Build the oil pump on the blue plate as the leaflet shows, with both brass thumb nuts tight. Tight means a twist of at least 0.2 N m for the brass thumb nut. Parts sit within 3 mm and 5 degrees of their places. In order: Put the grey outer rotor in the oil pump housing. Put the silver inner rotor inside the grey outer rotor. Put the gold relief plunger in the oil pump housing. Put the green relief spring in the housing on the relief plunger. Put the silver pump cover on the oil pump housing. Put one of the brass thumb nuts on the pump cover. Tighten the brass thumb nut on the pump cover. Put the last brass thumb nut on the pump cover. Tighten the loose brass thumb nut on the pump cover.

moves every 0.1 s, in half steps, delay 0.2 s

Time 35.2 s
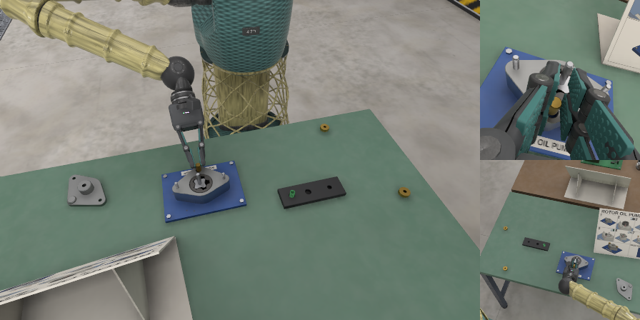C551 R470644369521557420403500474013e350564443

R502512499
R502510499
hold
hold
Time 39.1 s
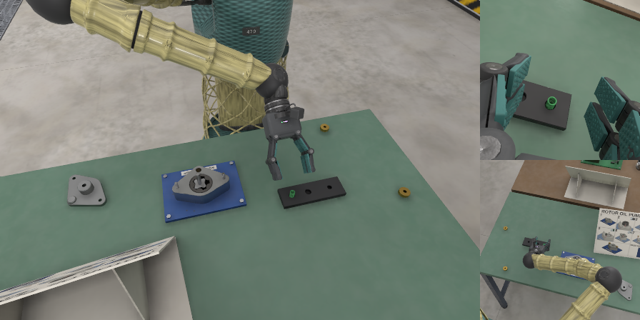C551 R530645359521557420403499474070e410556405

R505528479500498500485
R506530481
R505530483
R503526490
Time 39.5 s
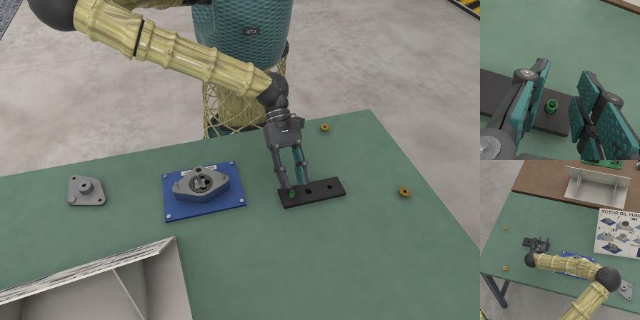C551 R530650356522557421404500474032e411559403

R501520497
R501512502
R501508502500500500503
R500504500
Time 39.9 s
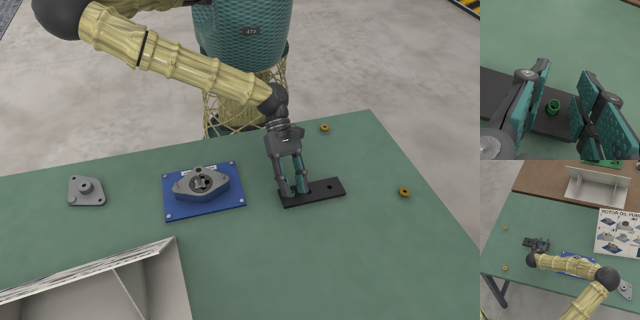C551 R531655354522557421404500473032e412563402

R500502500500500500497
R500500500500500500472
hold
hold
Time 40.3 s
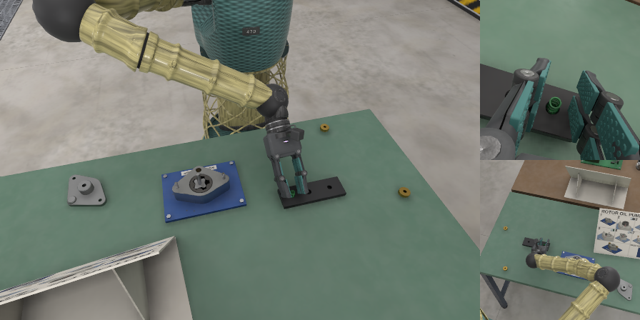C551 R531656354522557421404500473026e412564401

hold
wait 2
R500496500
R500490500
R501480502
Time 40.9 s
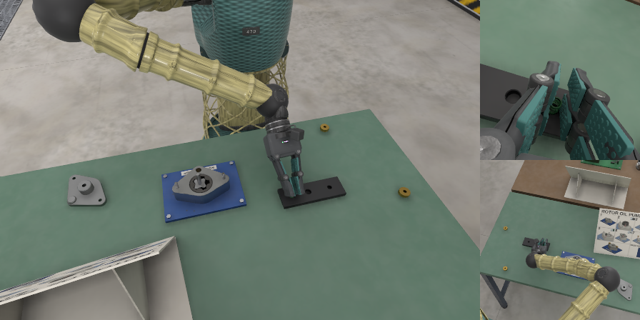C551 R531656354522557421404500473012e412564401

R499472503
R491464503
R477456506
R457452511
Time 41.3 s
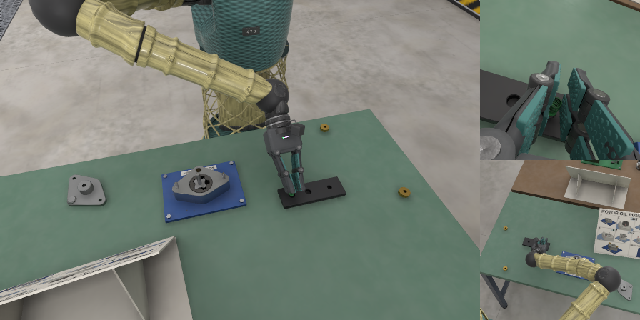C551 R531651354522557421404500473012e411562402

R442452515
R426456519
R416462520
R414470521
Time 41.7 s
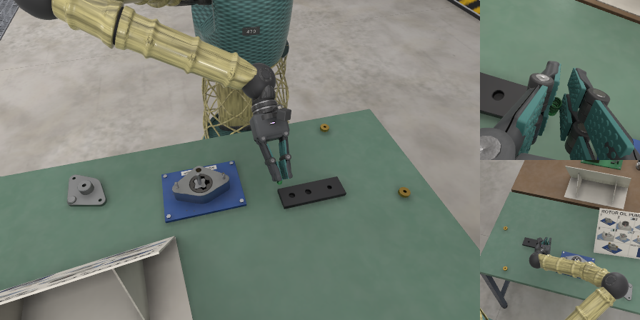C551 R520641357522557421404500473012e401555408

R412476522
R409482520
R408488521
R410494522
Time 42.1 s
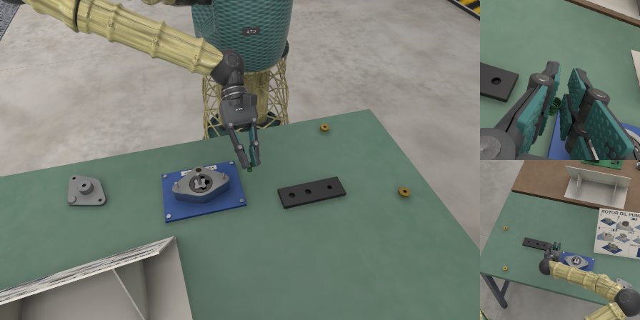C551 R501635361522557421404500473012e381552420

R414502521498502501500
R420510519
R425518517
R443524514
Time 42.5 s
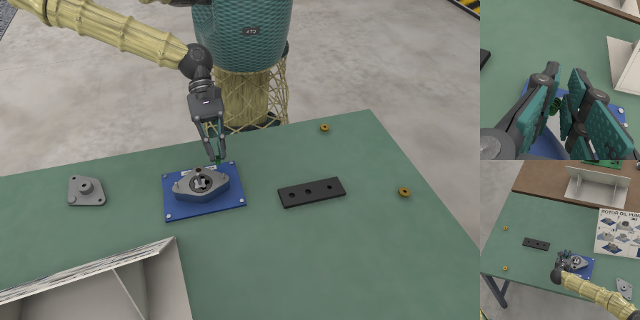C551 R482634366522556420404500474012e362555434

R461530510
R480530503
R494528500
R498520501
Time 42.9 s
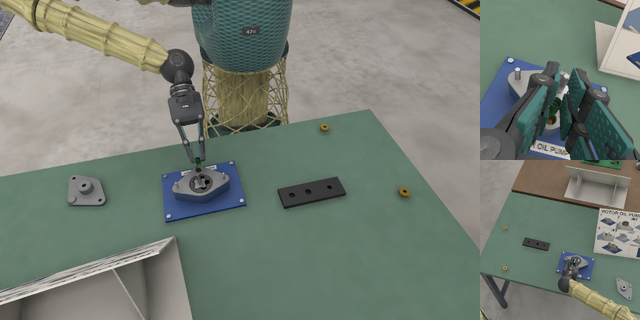C551 R470640369521556420403500474012e350562444

R501512502
hold
hold
R504498499
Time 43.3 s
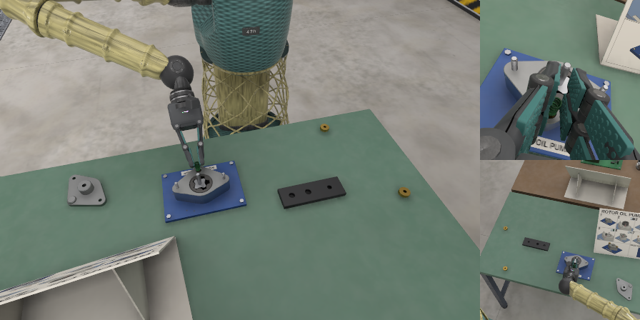C551 R470644369521556420403500474012e349565444

hold
hold
hold
R501500502
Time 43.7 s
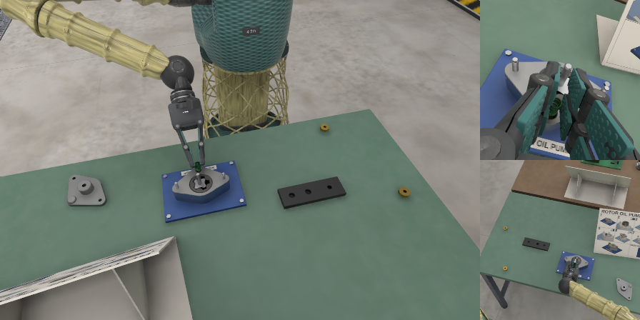C551 R470643369521556420403500474012e350565444

hold
R501502502
R500504500
R500508500
R500512500
R500512500
R500514500
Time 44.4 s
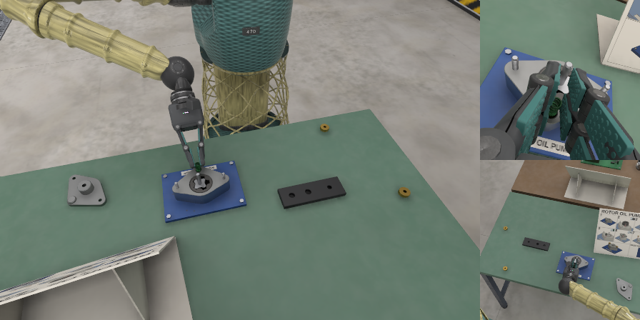C551 R470644369521556420403500474012e350565443

R502508499
R502502499
hold
R500500500
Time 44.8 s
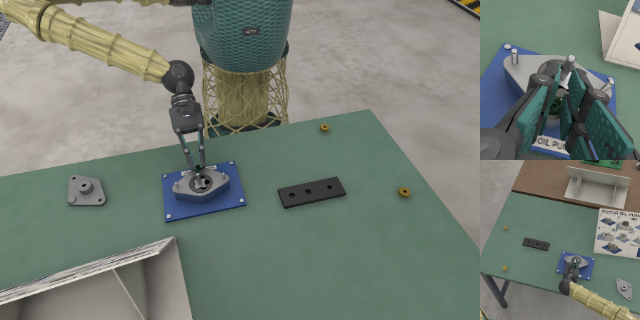C551 R470647369521557420403500474012e350567443

hold
R500500500500500500515
R502500499500500500512
hold
hold
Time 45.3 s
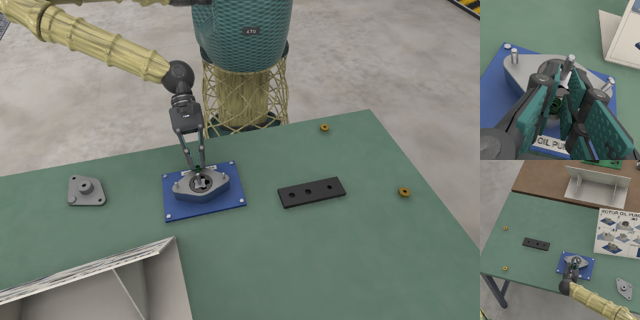C551 R470647369521557420403500474017e350567443

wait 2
R501494502
R499488503
R498478505
R493472509503502501500
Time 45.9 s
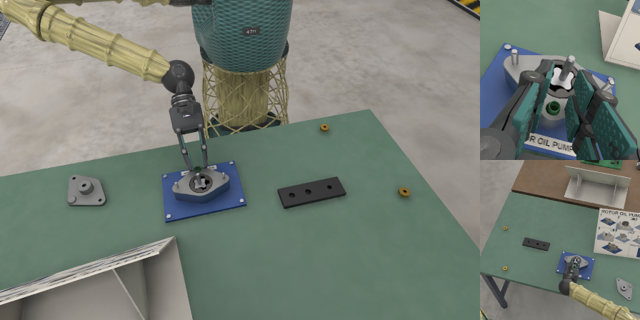C551 R470646369521557420403500474024e350567443

R480470509507506502500
R464472507511510502500
R449480500518516504500
R440488492523520504504
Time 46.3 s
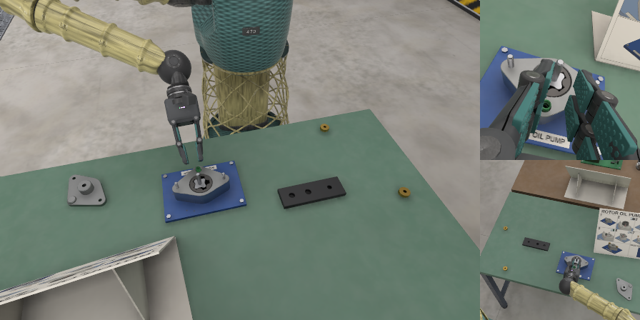C551 R466641370519559422403500477024e348563446

R436496489525520504500
R429500488524522502511
R428500488526524501500
R428500488528524500512
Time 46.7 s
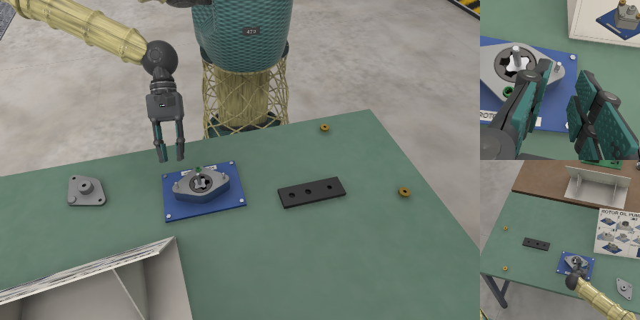C551 R453638369507572431400500490032e344559454

R427502486528522500500
R427504486527522499513
R427504486527524499500
R426506489526524497514
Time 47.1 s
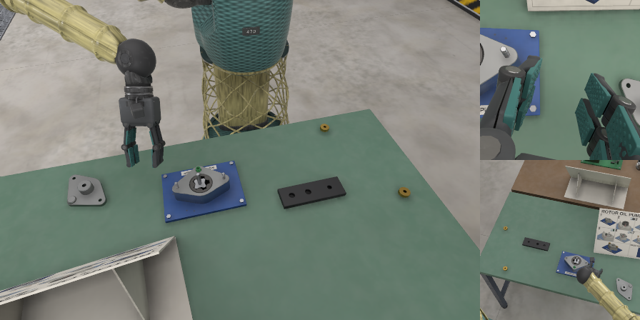C551 R437639366497584446400501507053e341558460

R428506488526524497500
R427506486526524495510
R429508486525522493500
R429510488525522493503
